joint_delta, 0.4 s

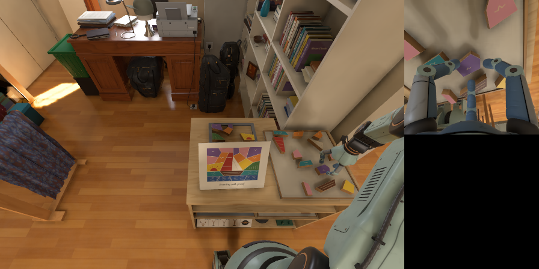R joints 43 55 84 6 38 95, 406 -395 59, 0 1 -100, -80 -60 -1, 50, tips 0 -33 146, 28 17 147, -29 16 147. Torso joints 314. Base. Camera 43 209 798, 60 -1 -80, -1 -100 0

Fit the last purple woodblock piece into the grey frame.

R499513497501490499501t500500500i501501500m499501500 B500500500
